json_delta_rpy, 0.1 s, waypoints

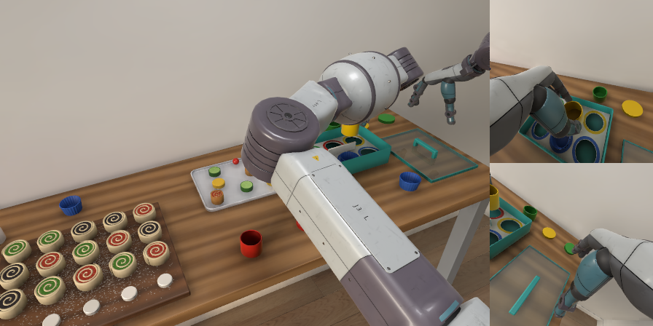R 761 -461 116, 1 0 -100, 100 0 1, 119, tips 21 -14 152, 30 130 154, 6 130 155. L 829 -190 131, 19 -28 -94, -81 -59 2, 30, tips 21 -23 153, 22 -91 155, 9 -55 84. Camera 103 528 676, 73 -36 -58, -47 -88 -5

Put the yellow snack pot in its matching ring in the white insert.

{"right": {"position": {"x": -0.4, "y": 0.1, "z": 0.7}, "rotation": {"roll": 0.0, "pitch": 0.4, "yaw": -0.1}, "thumb": {"thumb_x": -0.1, "thumb_y": 0.1, "thumb_z": 0.0}, "index": {"index_x": 0.0, "index_y": -0.1, "index_z": 0.0}}, "left": {"position": {"x": 23.8, "y": -47.3, "z": -13.2}, "rotation": {"roll": -0.2, "pitch": -1.0, "yaw": 3.5}, "grip": 0.12, "thumb": {"thumb_x": 0.2, "thumb_y": -4.2, "thumb_z": -0.4}, "index": {"index_x": 0.4, "index_y": 4.0, "index_z": -0.4}, "middle": {"middle_x": 0.0, "middle_y": 1.0, "middle_z": 0.8}}}
